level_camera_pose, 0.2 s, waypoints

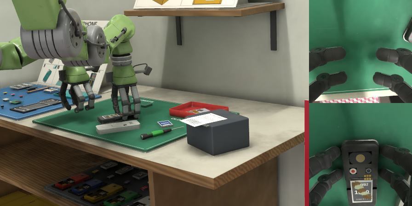R -113 400 1521, 1 100 0, 36 -1 -93, 52, tips 18 -34 146, 18 34 146, -18 34 147, -18 -34 146. L -264 388 1543, 0 100 0, 62 0 -79, 35, tips 18 26 131, 18 -25 130, -18 -25 130, -18 25 131. Base. Camera 1245, -2 24 97, 100 7 0
R472600630501600500536499407052t500500500i500500500m500500500r500500500 L434597636500600500562500421035t500500500i500500500m500500500r500500500 B500500500

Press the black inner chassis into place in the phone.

R468597629501600500536499407053i500501500
